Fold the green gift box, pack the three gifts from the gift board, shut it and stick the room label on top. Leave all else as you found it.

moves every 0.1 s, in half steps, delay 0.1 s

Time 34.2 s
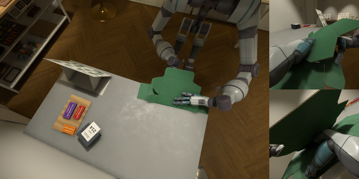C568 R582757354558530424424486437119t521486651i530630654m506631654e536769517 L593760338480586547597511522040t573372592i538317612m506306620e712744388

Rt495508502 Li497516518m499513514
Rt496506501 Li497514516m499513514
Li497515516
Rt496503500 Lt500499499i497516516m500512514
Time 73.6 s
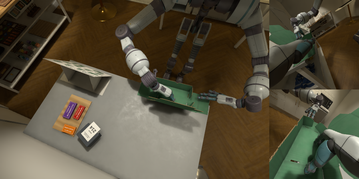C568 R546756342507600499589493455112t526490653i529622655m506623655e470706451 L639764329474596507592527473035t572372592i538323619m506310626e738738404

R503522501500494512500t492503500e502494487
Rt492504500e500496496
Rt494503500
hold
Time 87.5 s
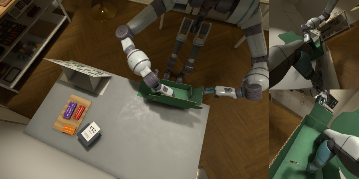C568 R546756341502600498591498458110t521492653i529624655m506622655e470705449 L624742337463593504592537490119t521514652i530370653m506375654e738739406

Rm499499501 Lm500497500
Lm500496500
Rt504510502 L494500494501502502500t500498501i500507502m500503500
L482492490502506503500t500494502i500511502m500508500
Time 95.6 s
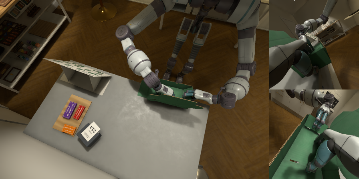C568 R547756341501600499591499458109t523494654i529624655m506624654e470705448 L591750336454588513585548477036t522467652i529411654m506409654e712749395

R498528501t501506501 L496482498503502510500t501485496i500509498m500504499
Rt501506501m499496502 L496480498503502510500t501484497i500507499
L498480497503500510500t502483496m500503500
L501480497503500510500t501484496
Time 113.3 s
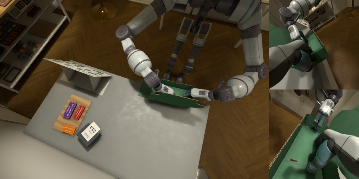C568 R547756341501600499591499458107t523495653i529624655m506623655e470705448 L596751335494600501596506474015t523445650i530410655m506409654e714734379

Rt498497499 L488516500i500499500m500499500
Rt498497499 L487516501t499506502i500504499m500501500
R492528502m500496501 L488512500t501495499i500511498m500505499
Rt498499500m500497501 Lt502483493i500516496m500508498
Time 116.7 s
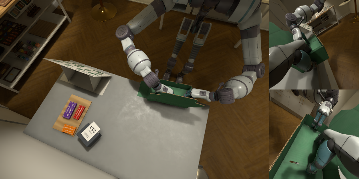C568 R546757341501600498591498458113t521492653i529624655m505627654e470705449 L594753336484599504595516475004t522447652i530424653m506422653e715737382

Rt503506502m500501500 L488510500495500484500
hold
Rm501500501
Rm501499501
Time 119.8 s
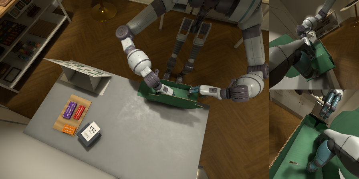C568 R547756341501600499590499457107t522496654i529624655m506622654e470705449 L598730333473596507593528475067t521484653i530396655m506398654e718733380

R498522501t499504500m501498501 L510498489507500524500i500499500m500498500
L512500488507500524500
Rt499503500 L512502488508500521500i500502500
Rm500499500 L512502488506500522500
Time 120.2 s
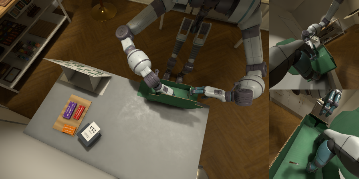C568 R547756341501600499590499457107t522495654i529624655m506622654e470705449 L600729332457589511586545477076t521490653i530393655m506394654e719738386

Rt498503501m500499501 L511502487506500522500
L512502488506500522500
Rm501500501 L512500488506502522500
L510502489506502522500
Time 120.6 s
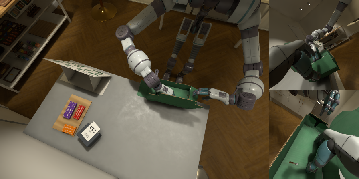C568 R547756341501600499590499457107t522495654i529624655m506622655e470705449 L602728330443580515578559479075t521490653i530394655m506394654e718743392

Rt498502500 L509502488506500522500
Rm500501501 L510512489509500523500
Rt498501499 L511526491507500524500
L508540493507500524500
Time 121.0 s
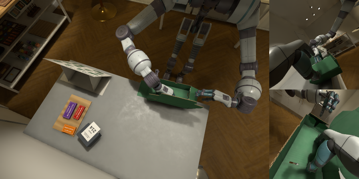C568 R547756341501600499590499457107t522495654i529624655m506622655e470705449 L604729328430569519566573482075t521490653i530394655m506394654e714750398

Rt498500499m500502500 L504544495506500522500
Rt498500500 L496542498505500516500
Rt498501500 L485538502
Rt498502501 L476526503t500496500i500504500m500503500
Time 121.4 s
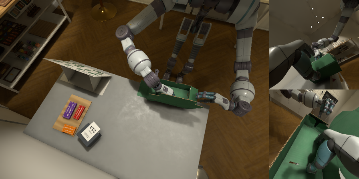C568 R547756341501600499590499457108t522494653i529624655m506622654e470705449 L604736328421557522555582485075t521490653i530394655m506394654e709756404

Rm501503501 L473510505t500494500i500505500m500505500
Rt498503501 L473498505i500505500m500505500
L471492506i500502500m500501500
L473494505501500497500t501490500i500507500m500503500
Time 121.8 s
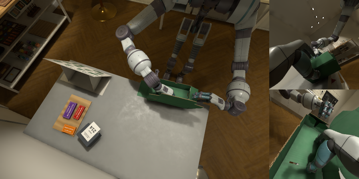C568 R547756341501600499590499457107t522495654i529624655m506622655e470705449 L599738330421557522555582484065t521485653i530399655m506399654e706757404

Rm500503500 L477498504499500494500t501483498i500511499m500505499
Rt498501500 L480502505497500490500i500509499
Rm500504500 L481502507498500489500t500507500i500495500m500499500
L481502507498500489500t500514502
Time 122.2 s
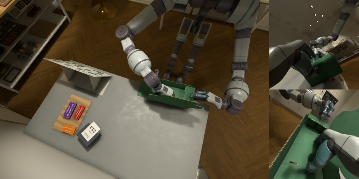C568 R547756341501600499590499457107t522495654i529624655m506622654e470705449 L594737331424562521559579483045t522471652i530409654m506403654e706756402

Rt498501500 L480502505498500489500t500516502
Rt498500500 L483502503498500492500t500509500
hold
L496502498499500498500
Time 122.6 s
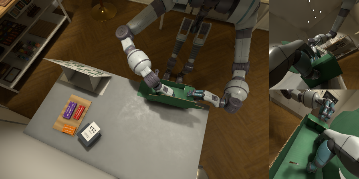C568 R547756341501600499590499457107t522496654i529624655m506622654e470705449 L591737333428567520564574482068t521489653i530401654m506401654e707754400

Rm501505501 Lt500499500
Rt498499500 Lt500497500
Lt500495500
Rt498498499 Lt500499500i500502500m500501500
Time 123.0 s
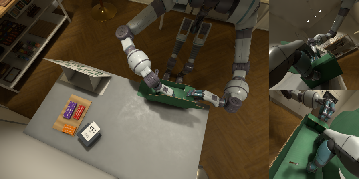C568 R547756341501600499590499457108t522495654i529624655m506623655e470705449 L591737333429567520565574482068t521489653i530401654m506401654e707754400

Rm500504500 L495502499t500499500i500505500m500505500
Rt498498499 L493500500
Rt498498499 L490500499i500505500m500505500
Rt498497499 L490500499i500504500m500504500
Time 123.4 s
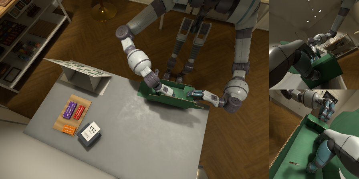C568 R547756341501600499590498457109t521494653i529624655m506624655e470705449 L591737333429567520565574482063t521489653i530405654m506405654e706754400

Rm499503500 L490502499501500497500i500504500m500504500
Rm499502500 L493502500i500504500m500504500
L492500498i500504500m500504500
Rt499498500 L490500499499500498500i500504500m500504500
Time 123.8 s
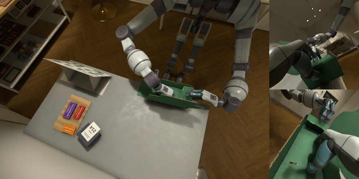C568 R547756341501600499590499457110t521494653i529624655m506625654e470705449 L589737333430568520566573482058t521489653i530411654m506410654e706754399

R496522500t499499500 L488502500498500492500i500504500m500504500
Rm500501501 L488504500496500486500i500504500m500504500
L488504500496500481500i500504500m500504500
L488506500495500480500i500504500m500504500
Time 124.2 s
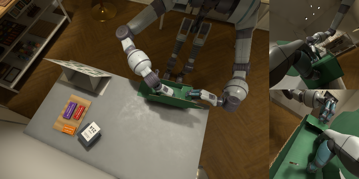C568 R547756341501600499590499457109t521494654i529624655m506625654e470705449 L588737334435573518571568480053t522489653i530416654m506415654e707751395

L490506499495500480500i500504500m500504500
Rm500500501 L488506500495500480500i500504500m500504500
L488506500494500482500i500504500m500504500
L490508499494500482500i500504500m500504500
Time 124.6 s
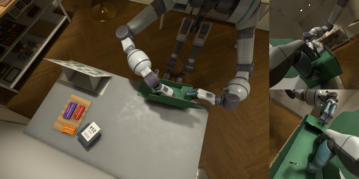C568 R547756341501600499590498457109t521494654i529624655m506624654e470705449 L586738334447583515580556478047t522489653i530421654m506421654e708747390

Rm500500501 L491512501495500480500i500504500m500504500
Rm500499501 L490514499495500480500i500504500m500504500
Rt499498500 L489516502495502480500i500504500m500499500
L490516499495500480500i500505500
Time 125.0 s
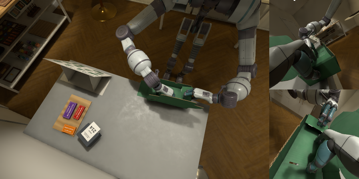C568 R547756341501600499590498457109t521494654i529624655m506624655e470705449 L585741334459590512587543475042t522489653i530426654m506425654e708743385

L490518499495500480500t500494500i501500500m500499500
L491518501495500480500t500487500i500502499m500503500
L491518501495500480500
Rt499498499 L493516500495500480500t501490500i500505499m500504500
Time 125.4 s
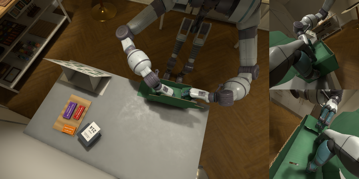C568 R547756341502600499590498457109t521494654i529624655m506624655e470705449 L584744334473596508592528474036t521483653i530428654m506425654e707739380

Rm499499500 L493514500i500506498m500503499
Rt500498499 Lt501491499m500503499
Rt500498499 L495508499500500500500t501490499
Rm500498501 Lt501489499i500504499
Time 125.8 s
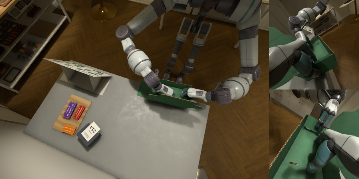C568 R547756341501600499591498458111t521493653i529624655m505624654e470705449 L584745334480598506594521474030t521481653i530431653m506429653e706738378

Lt501489499i500505499m500501500
L495508499500502500500t501488498m500502499
R496522500 L497518499499502494500t501487498i499506498
R496524500 L499528498497500488500t501490499i499504498
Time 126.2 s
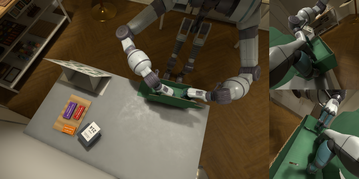C568 R547756341502600499591498458111t521492653i529624655m505624654e470705449 L585746334482598505594519473029t522480653i530431654m506430653e706737377

L499538498497500483500t500498500i500501499m500500501
L503546498496500481500t500492500i500499500m500498501
Rt501499500m501498501 L505544497t501481498i500506499m500503499
Lt502470495i500514496m501509497
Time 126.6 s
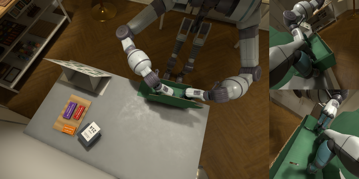C568 R547756342501600499590498457110t520493653i529624655m505624654e470705448 L585748335492600501596508473032t521479653i530428654m505425655e704736375

Rm501497501 Lt503468493i500518494m501511496
hold
Rt502499500m501497501
hold
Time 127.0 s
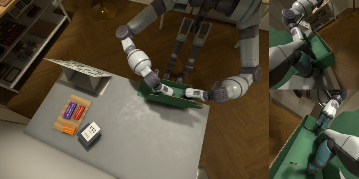C568 R547756342501600499590498457111t521493653i529624655m506624654e470705449 L585748334491600502596509473030t521476653i531427654m506425655e705736375

hold
Rm501496501 L504518495504500502500
L507506496504500511500
Rt502500500 L509506495505500516500
L507508496504500519500
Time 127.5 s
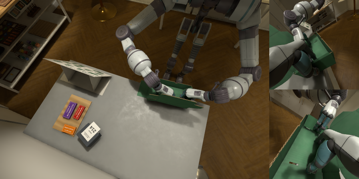C568 R547756341501600499591498458111t522492653i529624655m506624654e470705449 L586748334485599504595515474029t521475653i531426655m506425655e707738378

Rt501501501 L507508496505500520500
Rt501502501 L507510496506500522500i498521492
L507512496509500523500
L507514496509500523500
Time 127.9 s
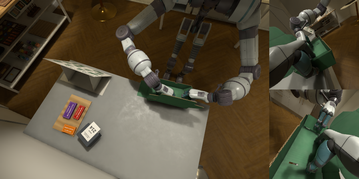C568 R547756341502600499591498458110t522493654i529624655m506623654e470705449 L587748334471596507592530475027t521473652i531425656m506424656e710741384

Rt500502500 L504516495507500524500t503475494i499522491m500513494
L504516495506500522500
L502516496505500516500
Lt502478495i498524490
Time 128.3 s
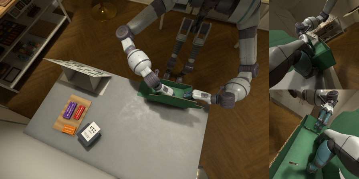C568 R547756341501600499590498457111t521492653i529624655m506624655e470705449 L588748334458590511587543476026t521470652i531424656m505423656e711745389

hold
Rm500496500
hold
hold
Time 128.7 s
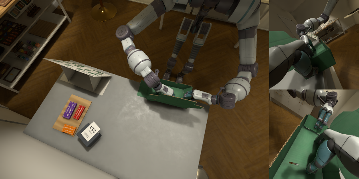C568 R547756341501600499590498457111t521492653i529624655m506624654e470705448 L588748334458590511587544476026t520470651i530424656m505423656e711745389

R495502503t500505501i500496500m500495501 L498510497
R497478507t500508500i500493500m500492501 L501508497
R500452507t500510500i500491500m500490500e488476503 L502506496
R502434508t500510500i500490500m500491500e486468499
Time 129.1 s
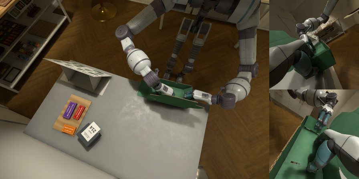C568 R547752343502600499591498458095t521501653i529616655m506616655e469703449 L588748334458590511587544476026t521471652i529425655m505424656e712745389

R503430510t500510500i500490500m500490500e487468498
R502430508t500510500i500489500m500490500e489470497 L499510498
R501430506t500510500i500490500m500489500 L495510491501504502500
R504436507t500509500i500489500m500489500 L493510484501506502500
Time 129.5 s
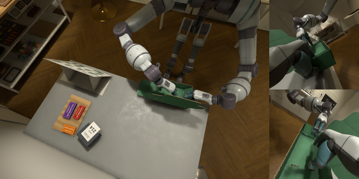C568 R547736345502600499591498458069t521513653i529602655m506603655e466696449 L588747333457590512586544475026t521472652i529425655m505425655e711745388

R519460505496500500500t500509500i500489500m500489500 L492510479501508502500
R533488504491500501500t500509500i500489500m500489500 L492510479501508502500
R541502503491500501500t500509500i501495500m500495500 L493510476501508502500
R542502500489502502500t500499500m500499500 L493510476501508502500
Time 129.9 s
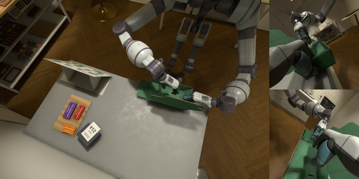C568 R553731346501600494590497458045t521524654i530590655m506590655e466695448 L587747329458589515584545470026t522472652i529425655m505425655e706744384

R542502500489502502500t501509498i500492499m500496499 L491510477501508502500
R543500502488500500500t500501500i500498500m500498500 L490510480501508502500
R543500502488500500500t500502500i500499500m500499500 L490510480501508502500
R540500501487502501500i500503500e506504494 L490510480501508502500t500477495
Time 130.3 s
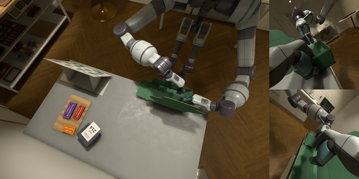C568 R562730346500599486590494457040t521527653i530586654m506588654e468698447 L585747325459589517582545466026t522472652i529425655m505426655e702742380

R540502501488502503500e505502492 L489510478501508502500
R539500500489500502500t500501500i500501500 L490510480501508502500
R541504499489500502500 L495512487
R542504496488500500500
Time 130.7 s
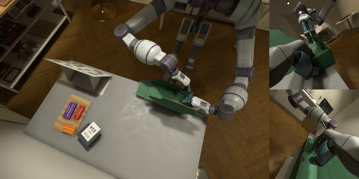C568 R571730345498597478590492457040t521528653i530588654m506589654e469699444 L583747322459589519581545462026t522472652i529425655m505426655e698740377

R542508492 L498510497
R538510486
R536512483 Lt499477495
R535514481
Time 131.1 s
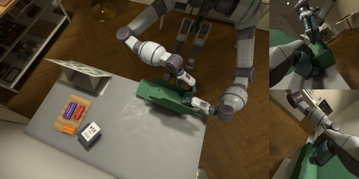C568 R579732343498597475590491457040t521528653i530588654m506589654e474702439 L583747322459589519581545462026t522472652i529425655m505426655e697740377

R535514481
R534514482
R522508489
hold
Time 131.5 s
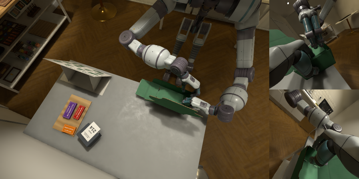C568 R586734340498597475590491457040t521528653i530588654m506589654e478704434 L583747322459589519581545462026t522472652i529425655m505426655e697740377

Lt498477495
hold
hold
hold
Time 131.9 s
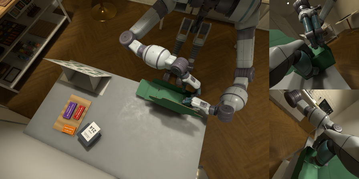C568 R586734340498597475590491457040t521528653i530588654m506589654e478704434 L583747322459589519581545462026t522472652i529426655m505426655e697740377

R500504496
hold
hold
hold
R499502498 L497512499497502495500
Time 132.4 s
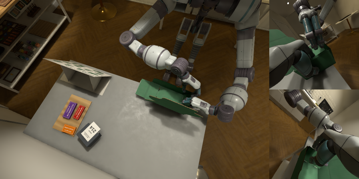C568 R586734340498597475590491457040t521528653i530588654m506589654e478705434 L583747322459589519581545462026t522472652i529426655m505426655e697740377

L496512500495502487500t497477495i500523491
L494512501494500485500
L494512501494500485500
L494514501494502485500
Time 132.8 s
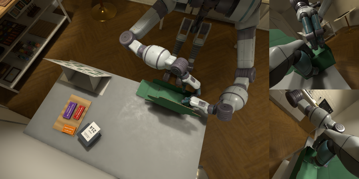C568 R585734340498597475590491457040t521528653i530588654m506589654e478705434 L583748322468593515585536460026t521472653i531426655m505426655e697737374

L496514500494502485500
L496514500494502485500
L496516500494500485500
hold
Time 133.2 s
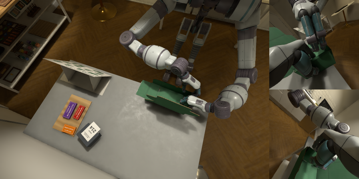C568 R586734340498597475590491457040t521528653i530588654m506589654e478705434 L582748322479597510588524458025t521473653i531428655m505427654e696734370

L501516497498502497500t498474494i499520492m501508497
hold
hold
R496508493
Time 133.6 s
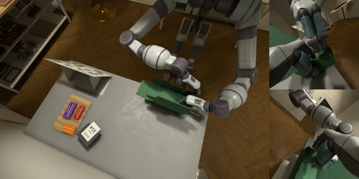C568 R586734340498597475590491457040t521528653i530588654m506589654e478705434 L582748322481598509588521458025t521474653i531428654m506428654e696734370

R495516491
R496518493
R500516496 Lt497480496i498515495m500506498
R501516497 Lt499493499i499505498m500502499
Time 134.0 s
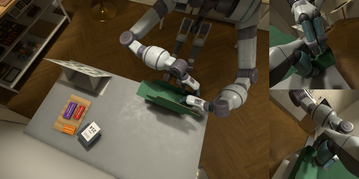C568 R585737339498597475590491457040t521528653i530588654m506589654e478706435 L582748322481598509588521458025t521474653i531428654m506428654e696734370

R499520498 Lt500501500i501500500m500499500
Ri500502501 L500520496500500496500i501500500
L500522496498500492500t500501500i501500500
Ri501502501 L500522496497500490500i500500499m500499500
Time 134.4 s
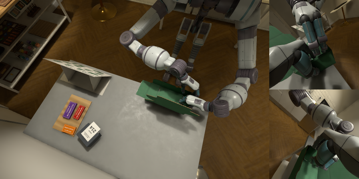C568 R585737339499596474590489457039t521528653i529587654m506589654e478706435 L582748322482598508589520458030t521476653i532425655m506425654e695733369

Ri501503501 L499520494497500490500t500502500i500500499m500499500
L499520494497498490500m500499500
R500520496 L500520493496498489500
R501524497 L500520493496498489500
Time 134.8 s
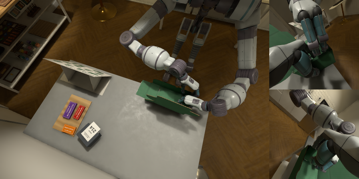C568 R585737339500596474590489457039t521528653i529587654m506589654e478706436 L581750322488599505590513458035t521478653i532422655m505422654e694732368

R501530497i501503502 L502518492497498490500t500499499i499503499m500502499
R500534496 L503518493i499504499m501503499
R498538497i502504502 Lt500492500i498502500m500501500
R498540497i502505501 L503514493499500498500t501488499i498504499m500502500
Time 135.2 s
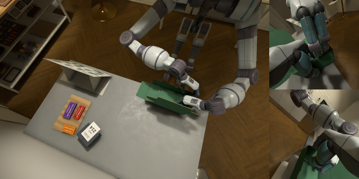C568 R585737339501596473590487457039t521528653i529586654m506589654e478707436 L581751322493600503591508459035t521478653i532423654m506422654e694731367

Ri502506501 Lt501483498i498508498m500504499
Ri502506502 Lt501483497i499510497m500505498
Lt501486498i500508498m500504499
Lt501489498i500507498m500503499
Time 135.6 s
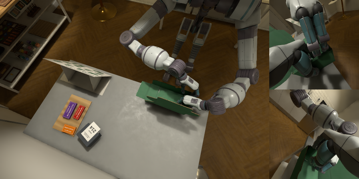C568 R585737339501596473589487457039t521528653i529587654m506589654e478707437 L581751322493600503591507459033t521475653i530422654m505422654e694731367

Ri503507502 L500514493t501490499i500506499
Lt501489498i499507498m501504499
Lt501480496i499513496m501507498
Ri503507502 L500514493503500501500t502471493i499518494m501509497
L505512492505498509500m500509497
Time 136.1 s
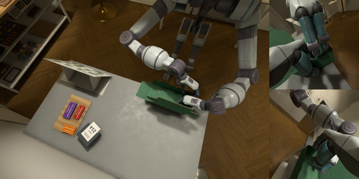C568 R585737339501596473589486457039t521528653i530587654m506589654e478707437 L581751322493600503591508459031t521474653i530423654m506422654e694731367

Ri503508502 L507510491506494515500
L505508492504494511500
L502510492503498505500m501510496
Ri502504502
